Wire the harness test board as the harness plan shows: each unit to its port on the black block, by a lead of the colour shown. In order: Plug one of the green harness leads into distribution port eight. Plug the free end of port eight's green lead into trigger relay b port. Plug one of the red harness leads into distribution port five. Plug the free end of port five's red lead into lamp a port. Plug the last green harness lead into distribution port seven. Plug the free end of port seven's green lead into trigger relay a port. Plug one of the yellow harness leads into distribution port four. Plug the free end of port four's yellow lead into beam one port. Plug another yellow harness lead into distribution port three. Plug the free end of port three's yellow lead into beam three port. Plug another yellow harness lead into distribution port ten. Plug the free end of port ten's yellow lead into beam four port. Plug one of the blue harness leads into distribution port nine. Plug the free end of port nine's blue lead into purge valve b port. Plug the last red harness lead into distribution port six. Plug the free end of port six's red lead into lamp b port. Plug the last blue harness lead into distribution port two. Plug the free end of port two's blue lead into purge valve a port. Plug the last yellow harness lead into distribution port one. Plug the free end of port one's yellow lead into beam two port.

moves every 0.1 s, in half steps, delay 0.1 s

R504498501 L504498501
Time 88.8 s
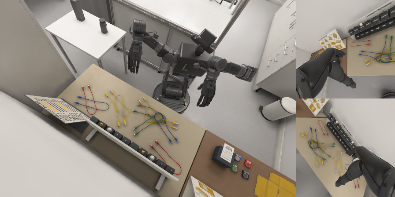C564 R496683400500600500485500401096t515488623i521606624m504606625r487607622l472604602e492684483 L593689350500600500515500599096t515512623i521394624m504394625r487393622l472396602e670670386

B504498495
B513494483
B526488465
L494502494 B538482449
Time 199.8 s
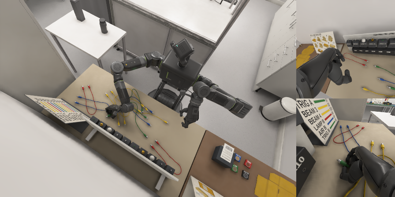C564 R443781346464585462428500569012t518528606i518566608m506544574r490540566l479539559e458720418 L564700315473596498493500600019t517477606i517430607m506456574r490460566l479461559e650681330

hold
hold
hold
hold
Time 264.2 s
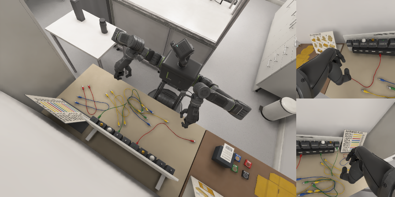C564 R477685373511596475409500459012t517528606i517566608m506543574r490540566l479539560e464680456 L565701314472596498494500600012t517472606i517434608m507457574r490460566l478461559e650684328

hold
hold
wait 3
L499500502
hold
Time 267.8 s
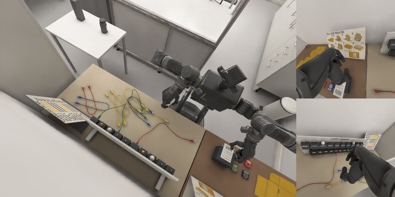C564 R545685330511596475408500460012t517528606i517566608m506543574r490540566l479539560e533680413 L632701269472596499495500600012t517472606i517434608m507457574r490460566l478461559e717684282

R515520493499492497500
R533544484497484497500
R551572473496476494500
R560584468494472494500
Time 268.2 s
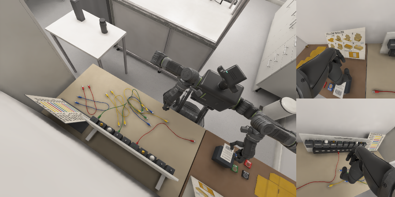C564 R550692327515596474412501453012t517528606i517566608m506543574r490540566l479539560e531683413 L632701269472596499495500600012t517472606i517434608m507457574r490460566l478461559e717684282

R566594463492468491500
R566596463492466491500e481536493
R567598464492466491500
R568596462492466491500
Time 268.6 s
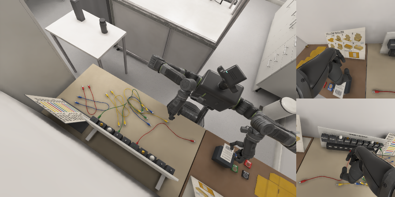C564 R562711319525593475424503435012t517528606i517566608m506543574r490540566l479539560e527690411 L632701269472596499495500600012t517472606i517434608m507457574r490460566l478461559e717684282

R568598462492466491500
R566598461492466491500
R568598462492466491500e488538462
R567596460492466491500e489536458
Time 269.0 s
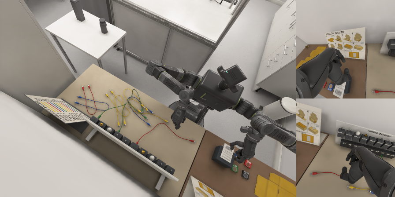C564 R575730312536591478440504420012t517528606i517566608m506543574r490540566l479539560e524697405 L632701269472596499495500600012t517472606i517434608m507457574r490460566l478461559e717684282

R569598460490466492500e492542449
R569600460490466492500e492548442
R568600462492468493500e495548441
R566598461492470491500
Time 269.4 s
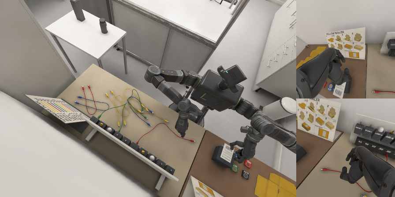C564 R589748305545588482460502408012t517528606i517566608m506543574r490540566l479539560e523705394 L632701269472596499495500600012t517472606i517434608m507457574r490460566l478461559e717684282

R563598465494474494500
R558594471494478494500
R549580481497484497500
R536560487497490497500
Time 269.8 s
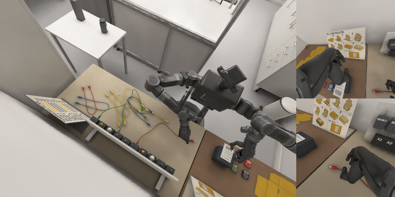C564 R600766299551585487474501403012t517528606i517566608m506543574r490540566l479539560e524716383 L632701269472596499495500600012t517472606i517434608m507457574r490460566l478461559e717684282

R521532495
R509514499
R502502501
hold
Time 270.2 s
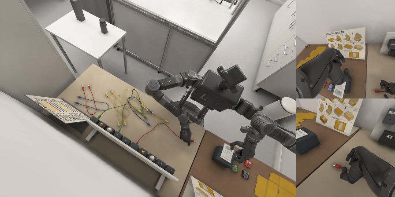C564 R603771298552585487476500403012t517528606i517566608m506543574r490540566l479539560e524720380 L632701269472596499495500600012t517472606i517434608m507457574r490460566l478461559e717684282

hold
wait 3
R511510498
R523524493
R532538492
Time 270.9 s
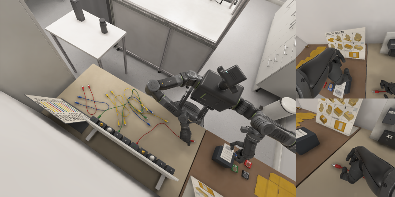C564 R604772298552585487476500403012t517528606i517566608m506543574r490540566l479539560e525721378 L632701269472596499495500600012t517472606i517434608m507457574r490460566l478461559e717684282

R532540492e517528463
R525538494499502502500
R516532497
R508520501
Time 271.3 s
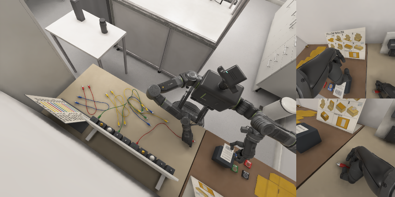C564 R609779296551585487476500403012t517528606i517566608m506543574r490540566l479539560e528727372 L632701269472596499495500600012t517472606i517434608m507457574r490460566l478461559e717684282

R501506503500500500500
hold
R499498502
hold
hold
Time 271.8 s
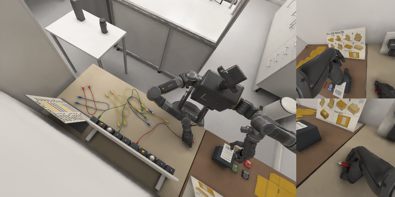C564 R610781296551585487476500403012t517528606i517566608m506543574r490540566l479539560e528728372 L632701269472596499495500600012t517472606i517434608m507457574r490460566l478461559e717684282

Rt500503500i500497500
Rt500505500i500495500
hold
Ri500495500
Ri501495500
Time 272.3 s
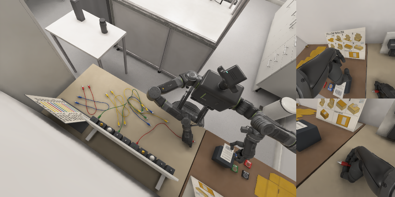C564 R610781296551585487476500403005t517532606i518562608m506543574r490540566l479539560e528728372 L632701269472596499495500600012t517472606i517434608m507457574r490460566l478461559e717684282

Rt501501500i501495500
Rt501502500i501494500
Rt500502499i500496498
Rt501510494i502490493m500500498r500501498l500500498
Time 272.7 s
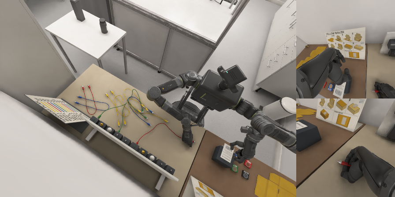C564 R610781296551585487476500403002t518533607i519558609m506543574r490540566l479539560e528727372 L632701269472596499495500600012t517472606i517434608m507457574r490460566l478461559e717684282

Rt502517490i504485489m501500497r500500497
R501496503t502518489i503484489m501500497r500500497l500500497
R499490502t502519489i504482489m500500497r500500497
R499482502m500500497r500500497l501501498
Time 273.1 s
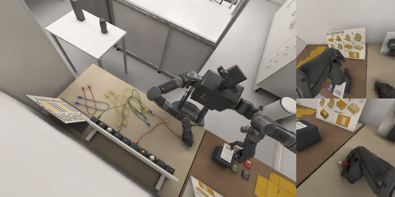C564 R610781296551585487476500403001t518534606i519557608m507543571r490540563l479540557e528727372 L632701269472596499495500600012t517472606i517434608m507457574r490460566l478461559e717684282

R499474502i504482488m500500497r500500497l501501498
R499466502m500500497r500500497l501501498
R500464500
R500466500m500500497r500501497l500500498
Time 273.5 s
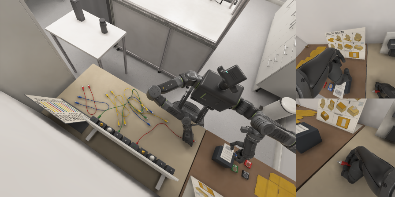C564 R609777296551585487476500403000t517535606i518557608m507543567r490540559l479541554e527724373 L632701269472596499495500600012t517472606i517434608m507457574r490460566l478461559e717684282

R501478503
R501488503m500500497l500500498
hold
Rm500501499r499501499l500501499
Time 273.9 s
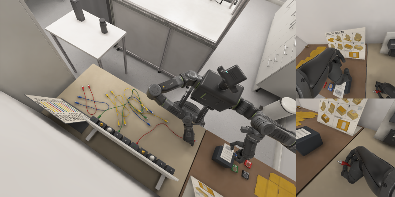C564 R610773296551585487476500403000t517535606i518557608m507543564r491541557l479541552e527722373 L632701269472596499495500600012t517472606i517434608m507457574r490460566l478461559e717684282

hold
hold
R489490502500510500500m500501499r500502499
R474482502502520501500
R460474501504532501500
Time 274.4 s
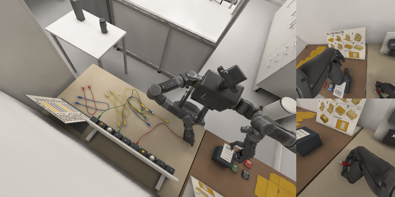C564 R607772296550585485470500405001t518535606i518557608m507545563r490543556l478542551e527721374 L632701269472596499495500600012t517472606i517434608m507457574r490460566l478461559e717684282

R454470499504536501500
R449470500504540501500e497476509
R448468499504542501500
R448468499506544502500
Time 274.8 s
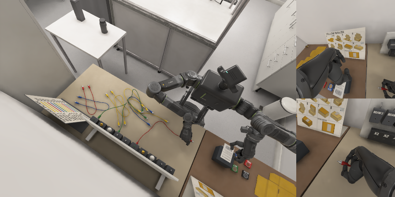C564 R598767295544586475447503415001t518535606i518557608m507545562r490543556l478542551e526717376 L632701269472596499495500600012t517472606i517434608m507457574r490460566l478461559e717684282

R449468500506542502500
R449470500504542501500
R449470500504542501500
R448468499504544501500
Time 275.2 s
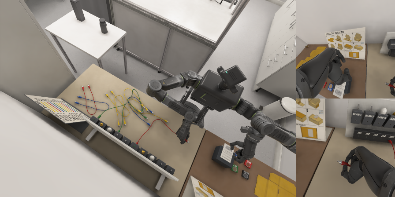C564 R587761294536587466425504434001t518535606i518557608m507545562r490543556l478542551e527713376 L632701269472596499495500600012t517472606i517434608m507457574r490460566l478461559e717684282

R448470497506542502500
R448472497506542502500
R448474497504542499500
R446474498504542499500e508476494
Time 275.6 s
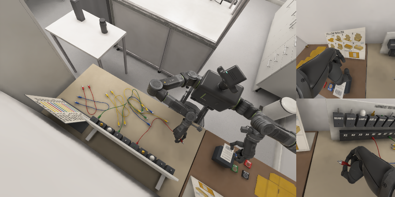C564 R577756293525588460410506457001t518535606i518557608m507545562r490543556l478542551e528710375 L632701269472596499495500600012t517472606i517434608m507457574r490460566l478461559e717684282

R444476498504544499500
R446478498504544499500
R446480498504544499500
R444480496504542499500
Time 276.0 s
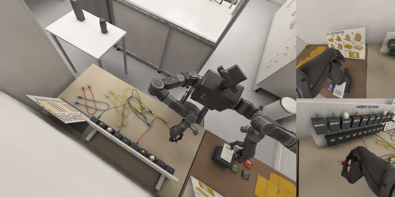C564 R566752292514589457402508484001t518535606i518557608m507545562r490543556l478542551e530706373 L632701269472596499495500600012t517472606i517434608m507457574r490460566l478461559e717684282

R444482496504542499500
R444482496503542499500
R442484497503544497500
R442484495503542497500e515474488
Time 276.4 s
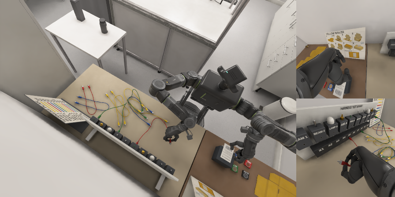C564 R555749291503590457401509512001t518535606i518557608m507545562r490543556l478542551e531705371 L632701269472596499495500600012t517472606i517434608m507457574r490460566l478461559e717684282

R442484491505542498500e520464484
R441482486504542499500e524458481
R441486480503542499500e529472472
R439486462503538499500
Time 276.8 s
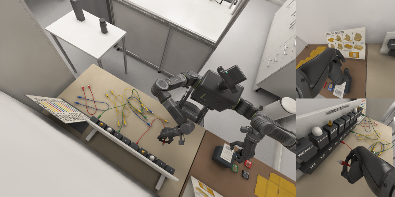C564 R543747288493591460408510539001t518535606i518557608m507545562r490543556l478542551e535698368 L632701269472596499495500600012t517472606i517434608m507457574r490460566l478461559e717684282

R440490448503532499500
R450496443501520498500
R466498452
R482498473
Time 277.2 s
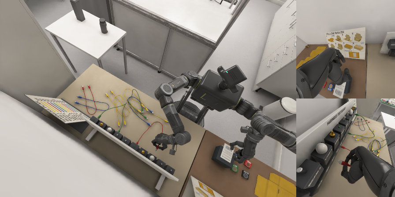C564 R533746278489592463416511553001t518535606i518557608m507545562r490543556l478542551e541699359 L632701269472596499495500600012t517472606i517434608m507457574r490460566l478461559e717684282

R493496489499500502500
R498496499
hold
hold
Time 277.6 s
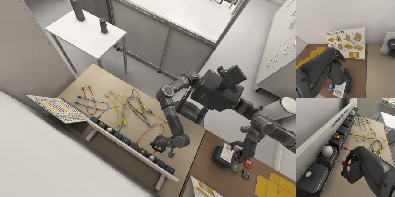C564 R532746277488592462416510553001t518535606i518557608m507545562r490543556l478542551e542699358 L632701269472596499495500600012t517472606i517434608m507457574r490460566l478461559e717684282

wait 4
R499498502
hold
hold
hold
R498496499
R495496496501500498500
R492496493
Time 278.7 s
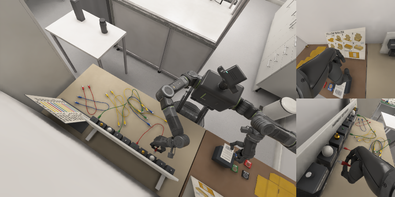C564 R532746276488592462416510553001t518535606i518557608m507545562r490543556l478542551e543699357 L632701269472596499495500600012t517472606i517434608m507457574r490460566l478461559e717684282

R492498493
R492498493
R492498491
R494498492
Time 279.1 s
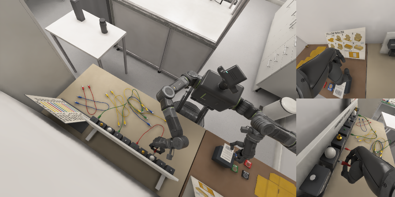C564 R530746274489592463416511553001t518535606i518557608m507545562r490543556l478542551e544700356 L632701269472596499495500600012t517472606i517434608m507457574r490460566l478461559e717684282

R494496492
hold
R498498495
hold
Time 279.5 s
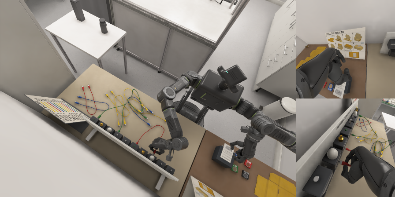C564 R530745273489592463416511553001t517535606i518557608m507545562r490543556l478542551e545700355 L633701270472596499495500600012t517472606i517434608m507457574r490460566l478461559e717684282

hold
hold
R496498494
R495498490
R494500487
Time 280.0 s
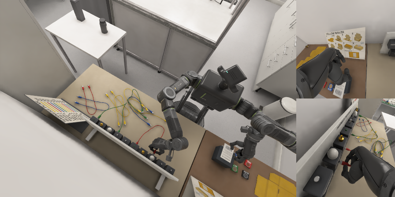C564 R530746273489592463416511553001t516535606i518557608m507545562r490543556l478542551e545700354 L632701270472596499495500600012t517472606i517434608m507457574r490460566l478461559e717684282

R494500487
R493500485
R493500485
hold
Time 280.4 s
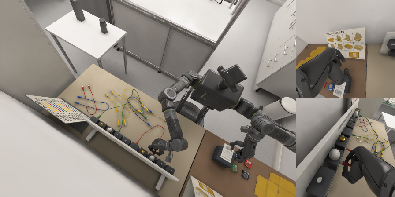C564 R529746271489592463416511553001t515535605i518558608m507545562r490543556l478542551e546701353 L632701270472596499495500600012t517472606i517434608m507457574r490460566l478461559e717684282

hold
hold
hold
R498498495t503509496i502489494
R499498497t500499500i500499500
